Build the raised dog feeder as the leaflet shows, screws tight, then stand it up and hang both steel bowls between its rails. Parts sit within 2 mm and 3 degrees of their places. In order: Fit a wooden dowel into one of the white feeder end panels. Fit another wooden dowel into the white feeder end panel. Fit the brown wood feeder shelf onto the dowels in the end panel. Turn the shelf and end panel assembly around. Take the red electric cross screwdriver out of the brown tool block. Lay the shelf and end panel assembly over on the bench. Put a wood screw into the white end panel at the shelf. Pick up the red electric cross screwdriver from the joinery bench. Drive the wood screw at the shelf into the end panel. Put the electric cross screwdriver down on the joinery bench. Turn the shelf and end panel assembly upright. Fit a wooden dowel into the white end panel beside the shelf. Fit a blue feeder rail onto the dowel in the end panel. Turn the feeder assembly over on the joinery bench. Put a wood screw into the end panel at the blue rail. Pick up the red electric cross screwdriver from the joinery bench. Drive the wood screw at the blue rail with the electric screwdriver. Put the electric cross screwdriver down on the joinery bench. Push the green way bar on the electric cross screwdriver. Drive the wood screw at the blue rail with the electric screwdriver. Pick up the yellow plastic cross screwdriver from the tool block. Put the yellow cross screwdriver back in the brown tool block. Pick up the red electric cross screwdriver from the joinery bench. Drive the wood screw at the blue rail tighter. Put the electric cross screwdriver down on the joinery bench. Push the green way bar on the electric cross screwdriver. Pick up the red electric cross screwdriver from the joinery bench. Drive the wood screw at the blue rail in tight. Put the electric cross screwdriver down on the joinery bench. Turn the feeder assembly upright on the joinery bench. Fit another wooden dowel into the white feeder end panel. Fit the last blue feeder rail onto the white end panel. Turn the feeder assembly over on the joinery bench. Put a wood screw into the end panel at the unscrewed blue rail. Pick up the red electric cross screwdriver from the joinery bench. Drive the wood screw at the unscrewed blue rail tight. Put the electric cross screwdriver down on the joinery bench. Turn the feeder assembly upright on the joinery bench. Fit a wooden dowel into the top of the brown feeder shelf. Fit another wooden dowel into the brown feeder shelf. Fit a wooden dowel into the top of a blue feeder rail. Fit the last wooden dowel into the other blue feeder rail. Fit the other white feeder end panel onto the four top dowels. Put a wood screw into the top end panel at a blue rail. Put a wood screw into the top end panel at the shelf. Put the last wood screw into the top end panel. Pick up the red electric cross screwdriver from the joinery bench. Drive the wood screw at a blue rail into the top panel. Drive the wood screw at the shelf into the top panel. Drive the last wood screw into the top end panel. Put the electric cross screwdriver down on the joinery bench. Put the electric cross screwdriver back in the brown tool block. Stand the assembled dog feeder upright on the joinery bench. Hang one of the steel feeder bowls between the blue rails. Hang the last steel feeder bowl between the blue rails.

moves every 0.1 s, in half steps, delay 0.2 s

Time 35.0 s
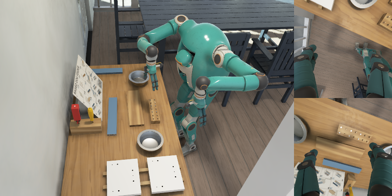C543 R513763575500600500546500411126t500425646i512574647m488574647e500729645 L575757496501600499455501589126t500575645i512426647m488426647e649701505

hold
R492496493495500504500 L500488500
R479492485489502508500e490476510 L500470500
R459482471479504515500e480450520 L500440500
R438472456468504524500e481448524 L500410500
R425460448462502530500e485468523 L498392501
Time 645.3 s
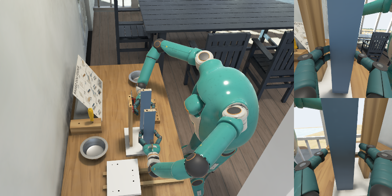C543 R505775518512500401401500488076t500453646i512546647m488546647e527719616 L510774475487500599599499513053t500534645i512464646m488464646e554715389

Ri500495500m500495500
Rt500504500i500495500m500495500
Rt500504500i500495500m500495500
Rt500504500i500495500m500495500
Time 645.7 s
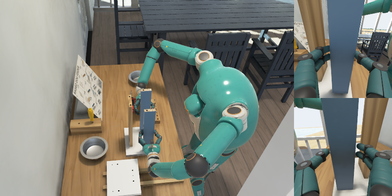C543 R505775518512500401401499488067t500457646i512541647m488540647e527719616 L510774475487500599599499513053t500534645i512464646m488464646e554715389

Rt500505500i500495500m500495500
Rt500505500i500495500m500499500
Rt500501500i500499500
Rt500515497i500489498m500488498
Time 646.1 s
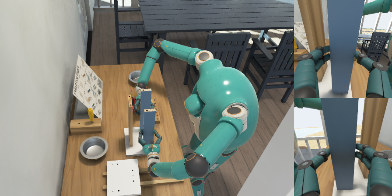C543 R504775518512500401401499488057t500462646i512536647m488536647e527719616 L510774475487500599599499513053t500534645i512464646m488464646e554715389

Rt500530491i500477494m500476494
Rt500541484i500467490m500467490
hold
Rt500541483i500466489m500466489
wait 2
R498492501 L500494500
R498484501 L500486500500500500500
R498470501499500508500 L498472501499500508500
R500458500497500520500 L500460500500500520500
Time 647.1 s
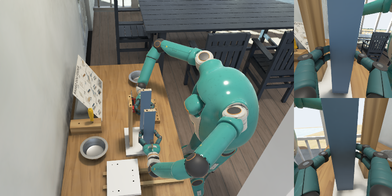C543 R505775518512500401401500488053t500465645i512535646m488535646e528719616 L510774475487501599599499513053t500534645i512464646m488464646e554715388

R500460500494500536500 L502462499497500537500
R499472498493500548500e508490507 L499476498496500548500
R493484498493500555500 L494486499494500556500
R492490499492500560500 L490494497493500558500e505506496
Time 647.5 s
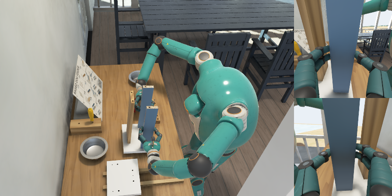C543 R504768518512500401402486488053t500465645i512535646m488535646e529715619 L510767475487500599598513513053t500534645i512464646m488464646e557711386

R492500499492500560500 L492502499494500559500e502512499
R490502500492498560500 L490504500495500561500
R489508498494498559500 L488510497494498559500
R485514496494500559500 L483516497494498559500
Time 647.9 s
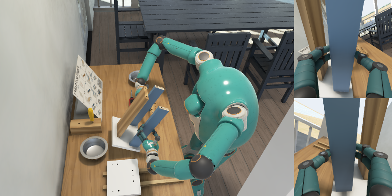C543 R502766517512500401416447490053t500465645i512535646m488534646e530716620 L508766475487500599585552511053t500534645i512464646m488464646e558713386

R483514497492500560500 L480514497494498559500
R483512497492500560500 L480512497492498560500
R486508498492500560500 L483508497492498560500e496520505
R484506499493498562500 L483506497493500562500e495518506
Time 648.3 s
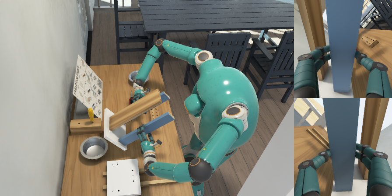C543 R499769517512500401446416493053t500464645i512535646m488534646e530722619 L505769474487499599556583508053t500535645i512464646m488465646e558719386

R482502499494498559500 L479504498494500559500e495520506
R478502497494500559500 L475504496494498559500e496522505
R480500497492500560500 L478500497494498559500e498520504
R483496497493500562500 L480498497495500561500e498518504
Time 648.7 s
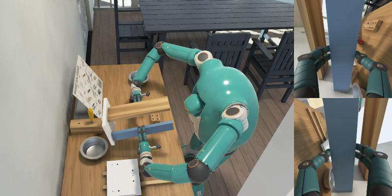C543 R495770516512500401485401498053t500464645i512535646m488534646e530726618 L501771474488499599516599502053t500535645i512464646m488465646e557723387

R483494497494500559500 L480494497494500559500e498516504
R480492497494500559500 L479492498494498559500e498514504
R482488499494500559500 L479488498494498559500
R484490499494500559500 L483490497494498559500
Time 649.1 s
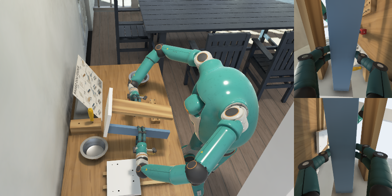C543 R490770515512500401528404503053t500464645i512535646m488534646e530730617 L496772473489499599473596498053t500535645i512465646m488465646e556727388

R488488497494500559500e499506496 L485486496494500559500
R489484498494500559500e499502496 L485484496494500559500
R489484498494498559500e500506497 L486482498495498558500
R490492500493498558500e500512497 L487490499494498556500
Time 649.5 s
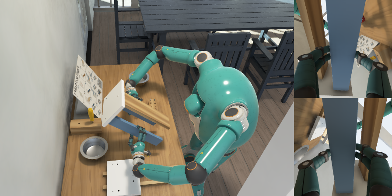C543 R487768515512500401566425508053t500464645i512534646m488534646e530732616 L492770472489500599435576493053t500535645i512465646m488465646e556729389

R494502499493500558500 L489500498494500556500
R496504498493500558500 L492504499495500558500
R499508498495500554500 L496508498495498554500
R500508500494498549500 L497506500494498549500
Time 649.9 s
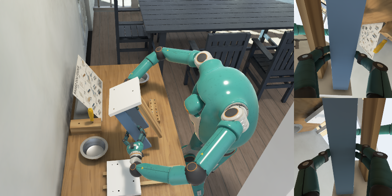C543 R484767515512500401594466511053t500464645i512534646m488534646e531736616 L489768472490500599407535490053t500534645i512465646m488464646e556733390

R503512500496498535500 L497508500497498537500
R503520500498500521500 L499518498498498521500
R503522500499500508500 L500520500500498507500
R503522500 L500518500
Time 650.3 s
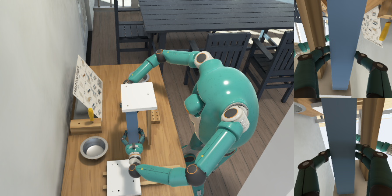C543 R484769514512500401599496512053t500464645i512534647m488534646e531739615 L488770472489500599401504489053t500534645i512464646m488464646e556736391

R503516500 L500514500e495504506
R502508499 L500508500
L500502500
R503500500
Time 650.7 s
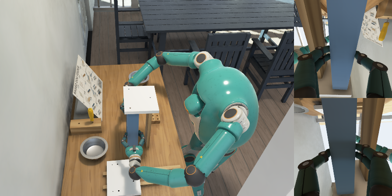C543 R484774514511500401599501511053t500464645i512534647m488534646e532743614 L488775472489500599401500489053t500534645i512464646m488464646e556739392

R503498500
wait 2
L500498500
L500500500
R503496500500498497500 L500504500
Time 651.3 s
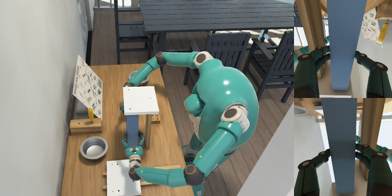C543 R484774514511500401599501511053t500464645i512534646m488534646e532743614 L488776472489500599401500489053t500534645i512464646m488464646e556739392

L500506500502500496500
R503498500500498497500 L500506500
L500506500
R500500500
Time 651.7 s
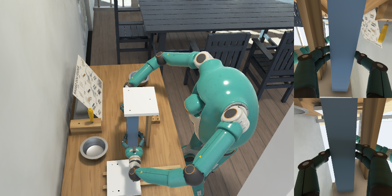C543 R484774514511500401599500511053t500464645i512534646m488534646e532743614 L488777472489500599401501489053t500534645i512464646m488464646e556740393

L500502500
R501500502
hold
hold
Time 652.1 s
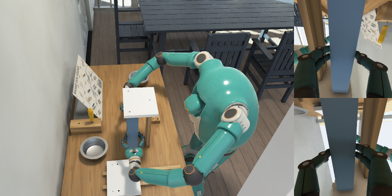C543 R484774514511500401599500511053t500464645i512534646m488534646e532743613 L488778472489499599401501489053t500534645i512464646m488464646e555741394

R503502500500498497500t500522495i500483497m500482497
Rt500501500i500499500m500499500 L500500500
Rt500499500i500501500m500501500 L500502500
Rt500498500i500503500m500502500
R500502503t500498500i500504500m500504500
R498500507t500494500i500508500m500508500
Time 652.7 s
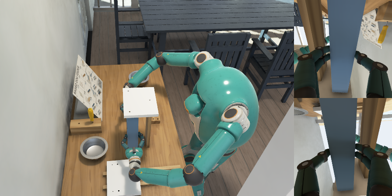C543 R484775515512500401599499512058t500461645i512536647m488536647e532743613 L488778472489499599401502489053t500534645i512464646m488464646e555741394

R497500522t500489500i500511500m500511500
R494498536
R494498539t500495500
R495498531
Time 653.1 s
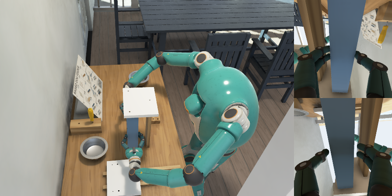C543 R483775519512500401599498512077t500452645i512546647m488546647e533743615 L488778472489499599401502489053t500534645i512464646m488464646e555741394

R497498517t500501500
R499498506
hold
hold
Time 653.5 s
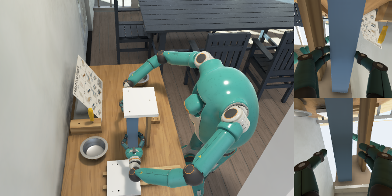C543 R483775523512500401599499512079t500451645i512548647m488548647e534742616 L488778472489499599401502489053t500534645i512465646m488464646e555741394

Rt500498501i500501500m500502500
Rt500492502i500508501m500508501
Rt500485502i500517501m500517501
Rt500482501i500521500m500521500
Rt500484499i500518499m500518499
Rt500488498
hold
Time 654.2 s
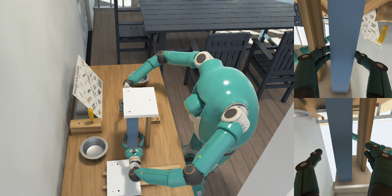C543 R483775523512500401599499512116t500434647i512566648m488567648e534742616 L488778472489499599401502489053t500534645i512465646m488464646e555741394

hold
hold
R499488513509504498500t500509500i500492500m500492500 Li500532491
R501474529518506494500t500512500i500488500m500488500e510442537
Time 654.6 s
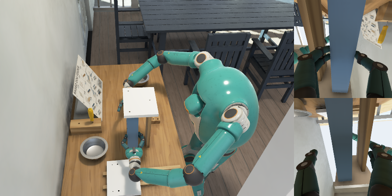C543 R483775523512500401599499512126t500425645i512574647m488574647e534742616 L488778472489499599401502489053t500534645i512465646m488464646e555741394

R504454549532512489500t500511500i500489500m500489500
R506444565544516485500t500508499i500490499m500490499
R511446579549518482500t500507500i500490500m500489500
R515462588547518480500t500506500i500490500m500489500
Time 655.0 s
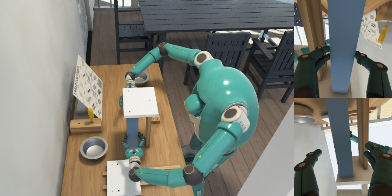C543 R483768531506517402600491504107t500437646i512561647m488562647e536731624 L488778472489499599401502489053t500534645i512464646m488464646e555741394

R519492597546520478500t500506500i500489500m500488500
R523518605547522476500t500507500i500489498m500489497
R525536608544522475500t500508500i500489494m500489493
R526540610543522474500t500508500i500488488m500487486
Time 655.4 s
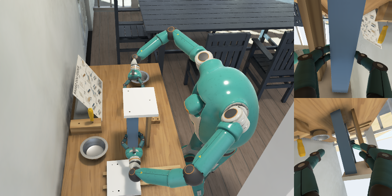C543 R487764551497550413596478484086t500445646i512549647m488548647e547707634 L488778472489499599401502489053t500534645i512464646m488464646e555741394

R525540588544522475500t500508498i500488486m500488487
R523536555546522478500t500509494i500489490m500489491
R520532500549520482500t500509490i500490494m500490496
R523530463548520484500t500510487i500490498m500491499e465476476
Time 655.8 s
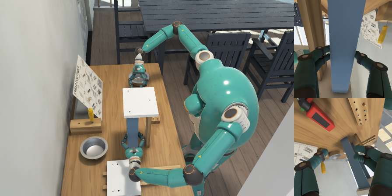C543 R492773572495576435587471460060t500455645i512532634m488531633e557698638 L488778472489499599401502489053t500534645i512465646m488464646e555741394

R541536468545520490500t500511489i500487499m500488499
R562546497544520492500t500509493i500493500m500495500
R582556527543518491500t500507497i500495500m500495500
R585558542538518492500t500505500i500497500m500497500
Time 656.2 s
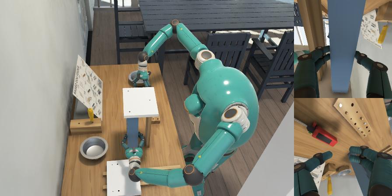C543 R500781569496594465577480439034t500468631i512520630m488519631e553694635 L488778472489499599401502489053t500534645i512464646m488464646e555741394

R575552542534516495500t500505500
R562544534528514494500t500507500
R544530522519508496500t500506500
R528520514513504498500t500506500
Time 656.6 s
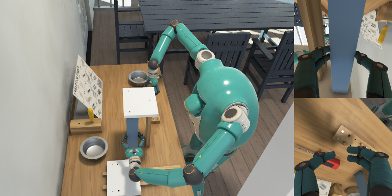C543 R517793578498600491568495427024t500475629i512516630m488516631e553695636 L488778472489499599401502489053t500534645i512464646m488464646e555741394

R513510508506504498500t500502500
R505504504503502498500t500503498i500497499m500497499
R501502502t500502500i500500501m500500501
Rt500503499i500498499m500497499
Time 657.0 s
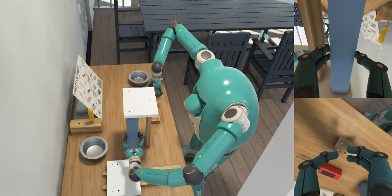C543 R522797581500600499565500424017t500481629i512516630m488516630e552696635 L488778472489499599401502489053t500534645i512464646m488464646e555741394

Rt500501501i500501500m500501500
Ri500501500m500501500
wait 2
R499508498t500501500i500499500m500499500
R499518498t500505498i500497499m500496499
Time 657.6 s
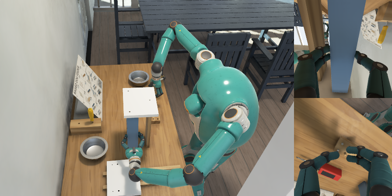C543 R522797581500600500565500424015t500483629i512515630m488515630e552696635 L488778472489499599401502489053t500534645i512464646m488464646e555741394

R497534500t500502499i500499499m500499499
R496544501500498500500t500505497i500496498m500496498e475512489
R496544501t500499501i500500501m500501501
R496538501
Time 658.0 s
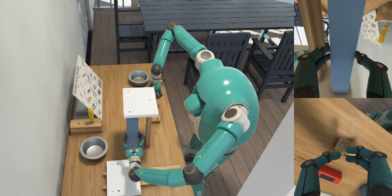C543 R522804581500600500565500424009t500487628i512513629m488513629e548699633 L488778472489499599401502489053t500534645i512464646m488464646e555741394

R497526500
R500516500
R500506500
hold
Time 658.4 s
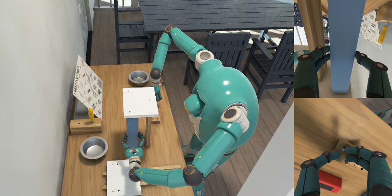C543 R521810581500600500566500425011t500486629i512513630m488514631e545702632 L488778472489499599401502489053t500534645i512464646m488464646e555741393

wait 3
R500502500
hold
R501504502
R501506502
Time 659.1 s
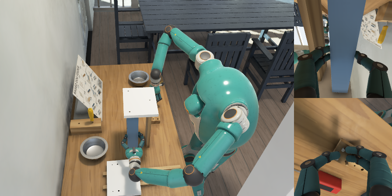C543 R521810581500600500566500424011t500485629i512513631m488514631e544702632 L488778472489499599401502489053t500534645i512464646m488464646e555741393

R501508502
R501506502
R501504502
hold
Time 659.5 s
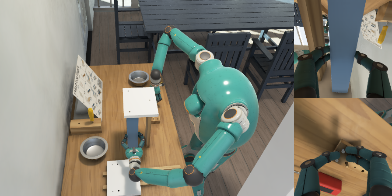C543 R522812581500600500566500424011t500485629i512513631m488514631e544703632 L488778472489499599401502489053t500534645i512464646m488464646e555741393

R500502500
hold
hold
hold
hold
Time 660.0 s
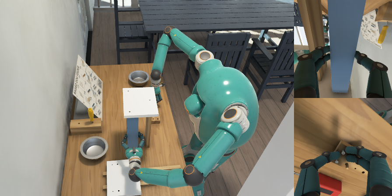C543 R522812581500600500566500424011t500485629i512513631m488514631e544703632 L488778472489499599401502489053t500534645i512464646m488464646e555741393

hold
hold
R500502500
hold
R498502501
R498502501
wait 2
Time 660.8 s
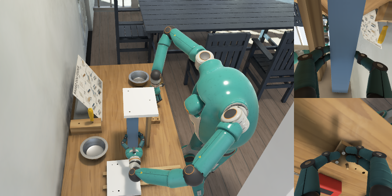C543 R522813581500600500566500424011t500485629i512513631m488514631e544703632 L488778472489499599401502489053t500534645i512464646m488464646e555741393

Rt500505500i500495500m500495500
hold
Ri500495500m500495500
Rt500504500i500495500m500495500
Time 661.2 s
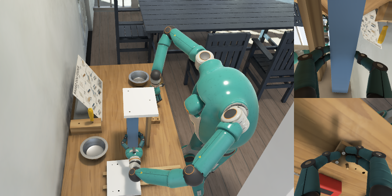C543 R522813581500600500566500425007t500488629i512511631m488512631e544703632 L488778472489499599401502489053t500534645i512464646m488464646e555741393

Rt500499500i500499500m500495500
Rt500499500m500501500
Rt500501499i500498499m500500499
Ri500499499
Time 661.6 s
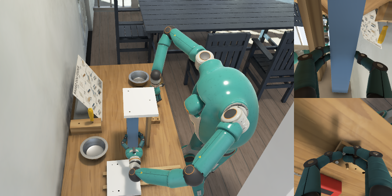C543 R522813581500600500566500424000t500490629i512508631m488506630e544703632 L488778472489499599401502489053t500534645i512464646m488464646e555741393

Ri500498499m500499499
Rm500499500
hold
hold
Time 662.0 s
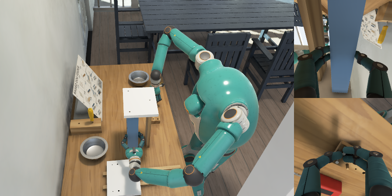C543 R522813581500600500566500424000t500491629i512508630m488507630e544703632 L488778472489499599401502489053t500534645i512464646m488464646e555741393

hold
hold
R499498498
R499496498
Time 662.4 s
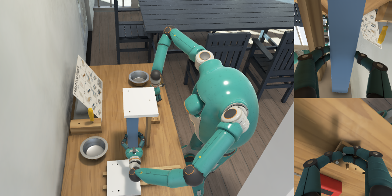C543 R522813581500600500566500424000t500491629i512508630m488506630e544703632 L488778472489499599401502489053t500534645i512464646m488464646e555741393

R500494500
R500492500
R500490500
R500488500
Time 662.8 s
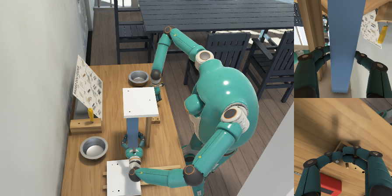C543 R522812581500600500566500424000t500491629i512507630m488506630e545703632 L488778472489499599401502489053t500534645i512464646m488464646e555741393

R500490500t500501500i500499500
hold
Li500532492m500534489
R500500500i500499500m500499500
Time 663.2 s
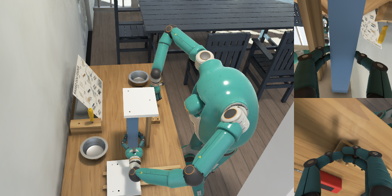C543 R522810581500600500566500424000t500492629i512505630m488505630e545702632 L488778472489499599401502489053t500534645i512464647m488464646e555741393

Rt500501500
Ri500499500
Ri500499500m500499500
Rt500501500i500499500m500499500
hold
Rt500499500i500502500m500502500
Rt500494501i500507501m500507501
Rt500491501i500510501m500510501
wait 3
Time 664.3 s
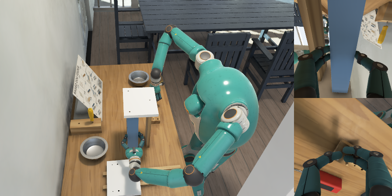C543 R522810581500600500566500424005t500488629i512510630m488510630e545702632 L488778472489499599401502489053t500534645i512464647m488464646e555741393

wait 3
R500502500
R500506500
R500508500
R500510500
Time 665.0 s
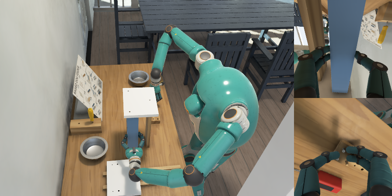C543 R522810581500600500566500424014t500484630i512515631m488515631e545702632 L488778472489499599401502489053t500534645i512464647m488464646e555741393

R500510500
hold
R500502500
hold
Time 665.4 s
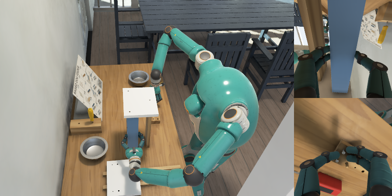C543 R522812581500600500566500425014t500484630i512515631m488515631e545703632 L488778472489499599401502489053t500534645i512464647m488464646e555741393

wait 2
R500502500t500501500i500499500m500499500
hold
R499502498
R499502498
R498504501
